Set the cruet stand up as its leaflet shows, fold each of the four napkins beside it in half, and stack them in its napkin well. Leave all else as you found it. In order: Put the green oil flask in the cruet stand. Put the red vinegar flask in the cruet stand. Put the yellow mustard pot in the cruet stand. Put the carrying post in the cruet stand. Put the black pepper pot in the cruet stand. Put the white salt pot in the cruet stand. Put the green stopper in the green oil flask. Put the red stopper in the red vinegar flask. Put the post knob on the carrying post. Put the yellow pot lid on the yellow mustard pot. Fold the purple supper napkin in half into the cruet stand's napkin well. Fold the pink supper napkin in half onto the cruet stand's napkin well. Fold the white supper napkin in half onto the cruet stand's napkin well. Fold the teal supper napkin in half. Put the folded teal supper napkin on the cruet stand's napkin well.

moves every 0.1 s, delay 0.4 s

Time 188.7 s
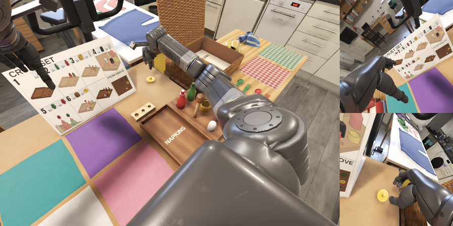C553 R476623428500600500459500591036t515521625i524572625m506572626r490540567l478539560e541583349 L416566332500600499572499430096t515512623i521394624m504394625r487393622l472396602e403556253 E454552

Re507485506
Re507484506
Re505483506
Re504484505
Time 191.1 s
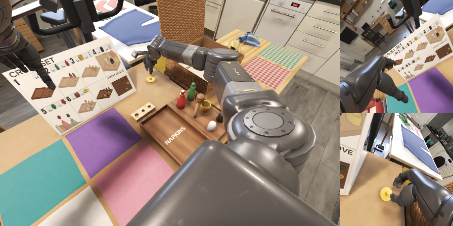C553 R476635428500600500458500591019t516532623i523567625m506566624r490540565l479539558e544571353 L416567332500600499572499430096t515512623i521394624m504394625r487393622l472396602e403556253 E454552

hold
hold
R500499498t500502500m500499500
R500502497t501510498i499496499m500495498r500501498l500500498
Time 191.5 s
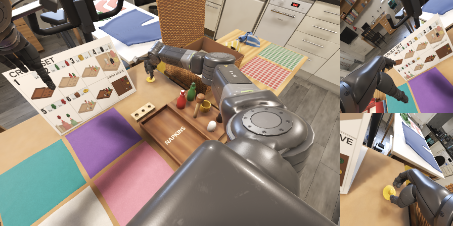C553 R476640428500600500459500591029t515525624i524569625m507569625r490540566l479539560e542574353 L416567332500600499572500430096t515512623i521394624m504394625r487393622l472396602e403556253 E454552

R500506496t500502500i500499500m500499500r499500500l501500500
R500508496t500510498i500495499m500495499r500500498l501500499
R500509497t499496501i501500501m500501501r500500501l500500501
R500509498t500503500i500499500m500498500r500501500
R500507499t500494502i500502501m500502501r500500501
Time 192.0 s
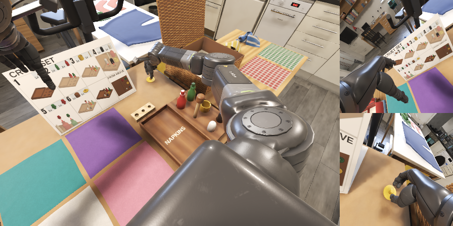C553 R476641428500600500459500591022t516529623i523567625m507567624r490540565l478539559e542574352 L416567332500600499572499430096t515512623i521394624m504394625r487393622l472396602e403556253 E454552

R500504499t500497501i500501500
hold
Rt500496500
hold
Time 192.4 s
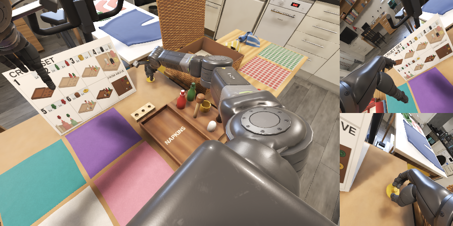C553 R476645427500600500459500591020t515531624i524566625m507566625r490541566l478539559e541576352 L416567332500600499572499430096t515512623i521394624m504394625r487393622l472396602e403556253 E454552

Rt500504500i500496500m500495500
Rt500503500
Ri500496500m500495500
Rt500504500i500495500m500495500
hold
